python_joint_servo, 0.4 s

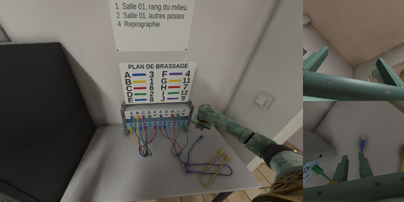R joints 15 59 -11 93 70 -101 100, 434 -553 935, 20 -32 -93, -86 -51 -1, 24. L joints -20 14 24 133 -143 -80 -82, 219 348 1302, 0 -14 99, -90 -44 -6, 110. Torso joints 409. Base. Head -25 32. Camera 124 -38 1468, 77 -36 -53, -42 -91 0
right.servo_j([0.253, 1.022, -0.193, 1.629, 1.226, -1.765, 1.745])
right.gripper.move(0.024)
left.servo_j([-0.341, 0.237, 0.427, 2.322, -2.492, -1.392, -1.425])
left.gripper.move(0.110)
torso.move(0.409)
base.move(0.000, 0.000, 0.000)
head.move(-0.437, 0.558)

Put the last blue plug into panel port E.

right.servo_j([0.240, 0.944, -0.210, 1.389, 1.110, -1.562, 1.625])
left.servo_j([-0.341, 0.237, 0.427, 2.322, -2.491, -1.392, -1.424])
